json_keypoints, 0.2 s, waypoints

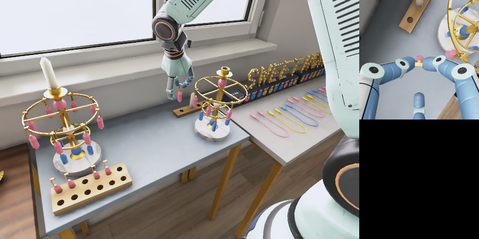R 516 -14 216, 22 -34 -91, -98 -6 -21, 41, tips 0 -14 147, 11 6 146, -51 30 147. Base. Camera -16 363 574, 63 -46 -62, -54 -84 7
{"arm": {"points": [490.5, 27.0, 326.2, 546.5, -12.0, 222.8, 486.5, -15.7, 210.0], "thumb": [0.0, -14.1, 146.7], "index": [11.1, 6.4, 146.1], "middle": [-51.3, 29.6, 146.6]}, "base": [0.0, 0.0, 0.000]}

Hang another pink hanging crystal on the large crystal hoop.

{"arm": {"points": [510.1, -18.3, 331.9, 561.7, -61.6, 228.5, 505.3, -61.8, 216.5], "thumb": [0.0, -12.0, 145.9], "index": [8.1, 3.2, 144.5], "middle": [-51.4, 29.6, 146.5]}}
